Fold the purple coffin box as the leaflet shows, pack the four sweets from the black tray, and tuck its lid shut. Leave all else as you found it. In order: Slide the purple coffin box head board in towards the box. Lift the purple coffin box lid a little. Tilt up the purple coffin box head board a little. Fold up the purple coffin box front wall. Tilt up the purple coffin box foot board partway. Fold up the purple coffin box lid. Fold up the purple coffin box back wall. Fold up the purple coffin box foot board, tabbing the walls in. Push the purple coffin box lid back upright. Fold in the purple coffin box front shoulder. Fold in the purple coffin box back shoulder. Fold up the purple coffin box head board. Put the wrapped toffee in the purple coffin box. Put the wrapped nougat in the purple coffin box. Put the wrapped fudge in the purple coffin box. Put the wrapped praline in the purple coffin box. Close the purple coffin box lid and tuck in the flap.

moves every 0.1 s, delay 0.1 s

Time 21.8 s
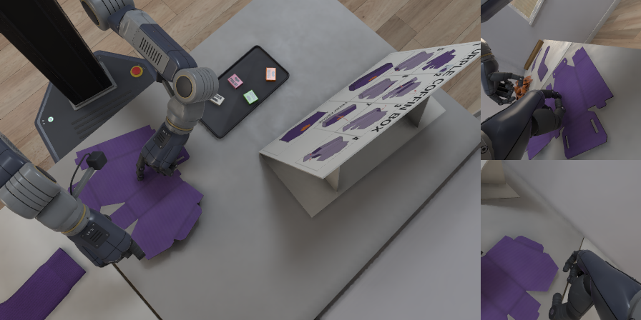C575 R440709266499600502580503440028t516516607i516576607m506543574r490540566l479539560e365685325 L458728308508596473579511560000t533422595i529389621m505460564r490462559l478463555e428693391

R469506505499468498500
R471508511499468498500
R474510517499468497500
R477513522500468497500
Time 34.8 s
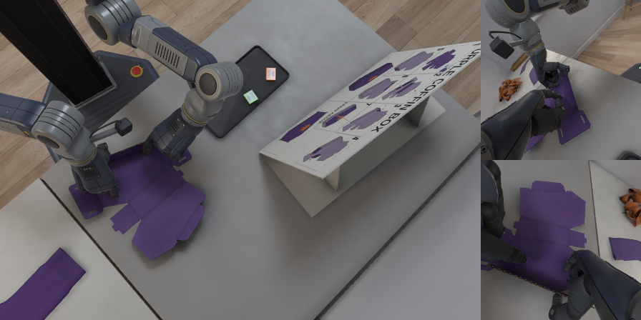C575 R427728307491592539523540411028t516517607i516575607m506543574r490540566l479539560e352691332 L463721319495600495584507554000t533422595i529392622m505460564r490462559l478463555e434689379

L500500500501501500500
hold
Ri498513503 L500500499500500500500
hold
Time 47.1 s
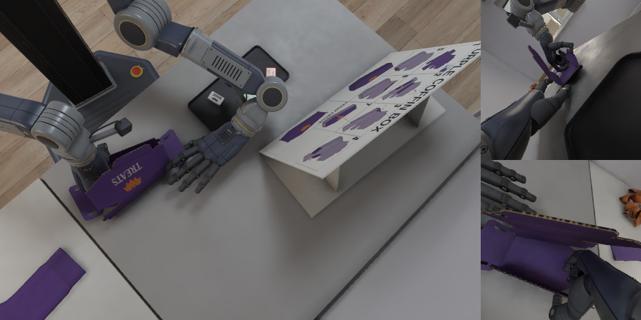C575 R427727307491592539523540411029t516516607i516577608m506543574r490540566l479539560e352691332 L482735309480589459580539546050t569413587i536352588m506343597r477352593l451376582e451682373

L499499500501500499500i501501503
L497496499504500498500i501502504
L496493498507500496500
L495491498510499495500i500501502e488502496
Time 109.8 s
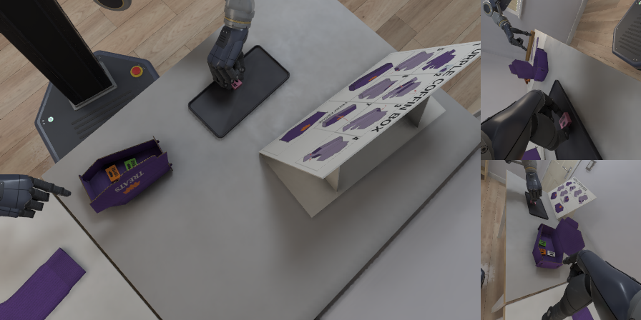C575 R398704288509600500600491503071t515488623i515605624m506543574r490540566l478539559e340694343 L497726361533586462576500565009t516469623i515433625m507457569r490459562l479460555e430694405

Li501506499m500500497r500500497l500500498
L500500501t500495499i501507499m500500497l500500498
L500496501m500500497r499499497l500499498
L500489501t501494499i501508499
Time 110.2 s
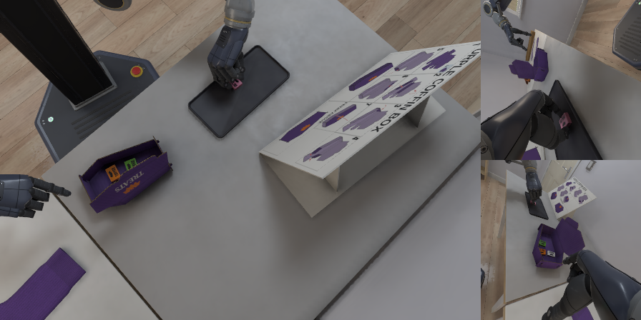C575 R398704288509600500600491503071t515488623i515605624m506543574r490540566l478539559e340694343 L497725361533586462576500565009t515469624i515434625m507457566r491460559l479460553e430694405

L499481500t501496499i501504499m500499499
L494477495500501500500t500498500i500502500m500499501r500499500l500499501
L486476488500502500500m500499502r500499502l500500502
L475480478500504500500m500500503r500500502
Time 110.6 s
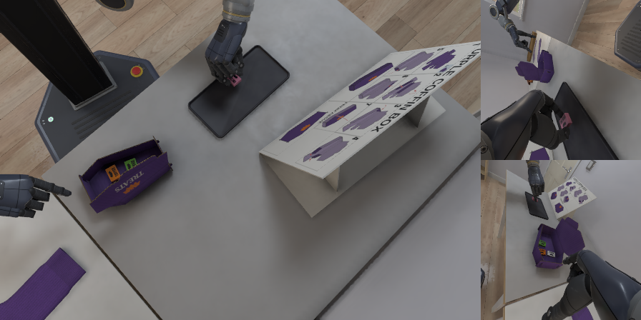C575 R398704288509600500600491503071t515488623i515605624m506543574r490540566l478539559e340694343 L496717360533586462576499565010t515470624i515434625m507456565r490458557l479459552e431694404

L465486468500505500500t500496499i500504499r500500502
L460489462500506500500
L458490461499507500500
L458491461499507500500t501495499i501505499l501500501
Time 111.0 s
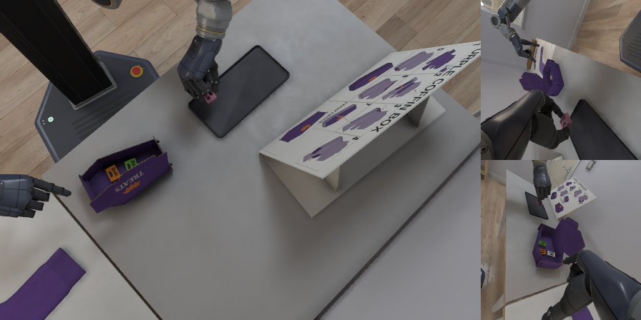C575 R398704288509600500600491503071t515488623i515605624m506543574r490540566l478539559e340694343 L480711345530587460581499558009t515469624i515434625m507456567r490458560l478459554e426694406

L458493461500506500500t501494499i501506499
L460495460500505500500i501507499m500500499r500500499l500500499
L461496460499504501500t501493498i501508498m500499498r500500498
L462498460499504501500t501492498i501509498r500499497l500499498
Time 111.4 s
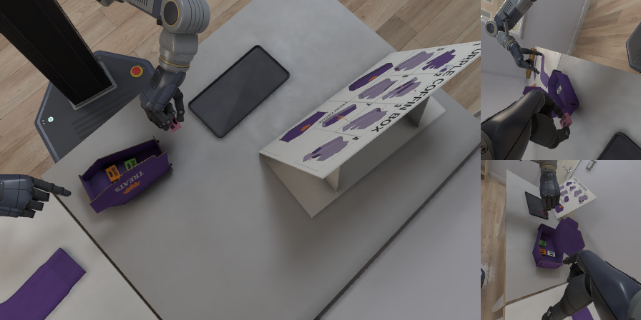C575 R398704288509600500600491503071t515488623i515605624m506543574r490540566l478539559e340694343 L462708326526587458586499551009t515469624i515434626m507456567r490458560l479459554e426694408

L463501459499503500500m500499498l500499498
L467505462499502500500i501508498m500500498r500499498
L473510467499502500500
L482516475
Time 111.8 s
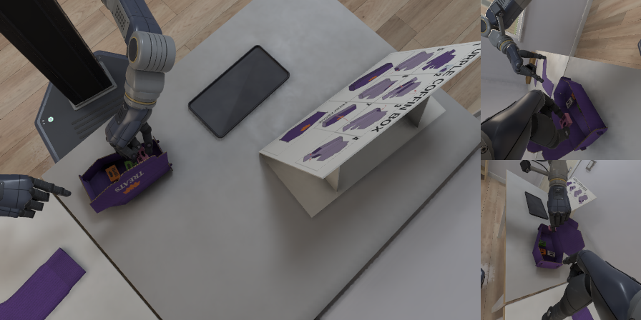C575 R398704288509600500600491503071t515488623i515605624m506543574r490540566l478539559e340694343 L446710309524587457588499547009t516469624i515435625m507455564r490457557l478458551e431694405

L491524484
L497527491
L500524496
L501519498
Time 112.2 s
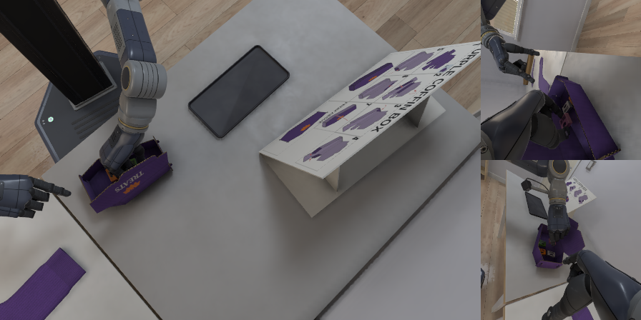C575 R398704288509600500600491503071t515488623i515605624m506543574r490540566l478539559e340694343 L442720302524587456589499547009t516469624i515435625m507455563r490457556l478459551e433694403

L502514499t500494499i501505499
L501509500t500496499i500503499m500500502r500500501l501500501
L501505500m499500503r500501502l501501502
Lt500498499i500502499m500500501r500500501l500500501
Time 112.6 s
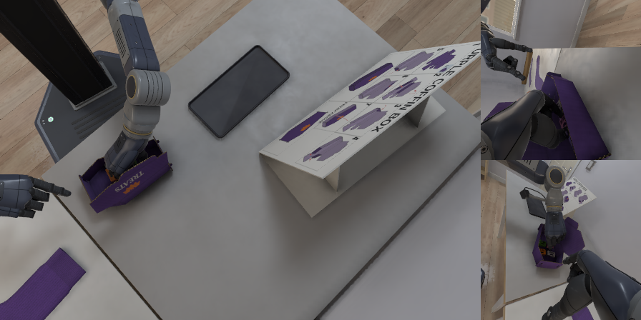C575 R398704288509600500600491503071t515488623i515605624m506543574r490540566l478539559e340694343 L442726301524587456588500547010t515469624i515434625m507456564r490457557l478459552e432694404

Lt501500500i500501500m500500499r500500499l499500499
Lt500502500i500499500
Lt500503500i500498500l500500499
Lt500504500i500497500m500500499
hold
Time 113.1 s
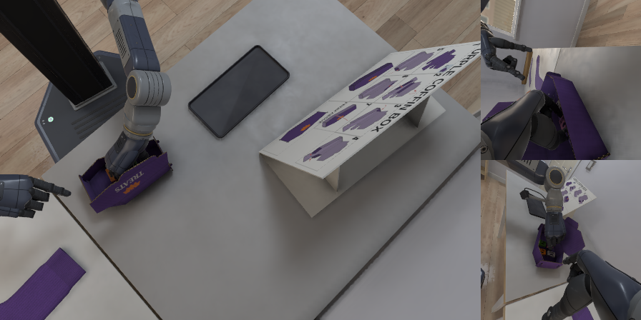C575 R398704288509600500600491503071t515488623i515605624m506543574r490540566l478539559e340694343 L443726301524587456588500547012t515471624i515432625m507456564r490458557l478459551e432694404

Lt501503500i501497500
hold
Li501497500
hold
Lt500502501i500499501m499501511r500502509l501502508
Lt500497500i500502500m499501510
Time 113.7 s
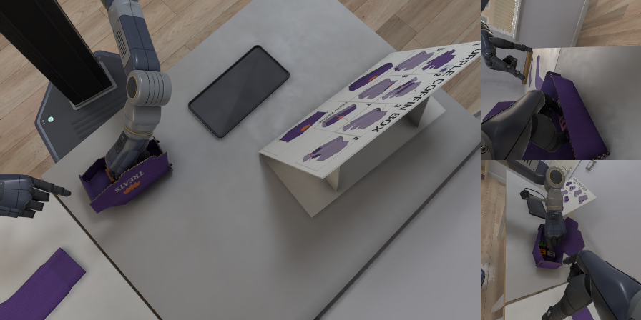C575 R398704288509600500600491503071t515488623i515605624m506543574r490540566l478539559e340694343 L443726301524587456588500547016t515474624i516430625m507456563r490458557l478459551e432694404

Lt500492499i500507499m500500506r500501505l501501504
Rt500513502i500492502 L499499501t500492498m500500497r500500497l501499498
Rt500517502i500489502 L499495501t500497499i500505499m500500497r500500497
Rt500515501i500489501 L499487502t500502500i500499500m500500497r500500497
